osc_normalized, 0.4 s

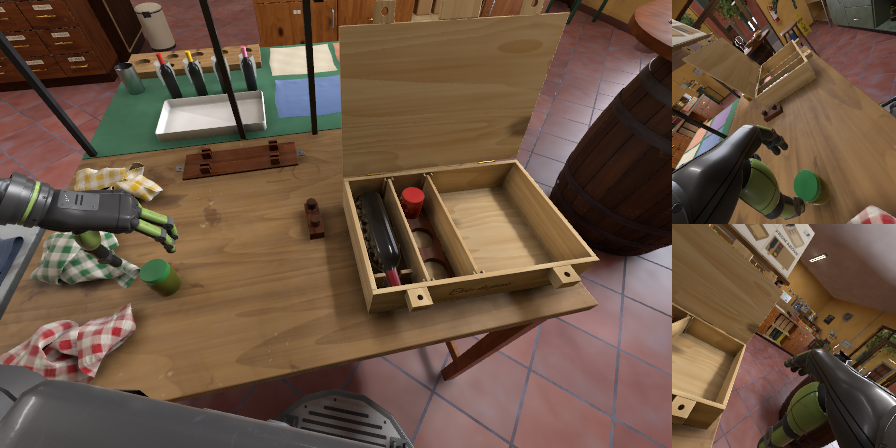R 403 -442 228, 41 4 -91, 90 11 41, 96, tips 15 -12 123, 21 106 124, 4 106 125, -13 107 122, -28 104 102. L 294 372 119, 4 -4 -100, -53 84 -6, 70, tips 14 -4 125, 24 -89 125, 6 -89 125, -10 -40 66, -21 -39 59. Base. Head 10 52. Camera 93 13 527, 61 11 -79, 17 -98 0

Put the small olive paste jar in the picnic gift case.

[0.000, 0.000, 0.000, 0.000, 0.000, 0.000, -1.00, 0.000, 0.000, 0.000, 0.000, 0.000, 0.000, 0.000, 0.000, 0.000, 0.000, 0.000, 0.000, 0.000, 0.000, 0.000, -0.027, 0.028, -0.065, 0.000, 0.000, 0.000, -0.46, 0.000, 0.000, 0.000, 0.000, 0.000, 0.000, 0.000, 0.000, 0.000, 0.000, 0.000, 0.000, 0.000, 0.000, 0.000, 0.000, 0.000, 0.000, 0.000, 0.000]
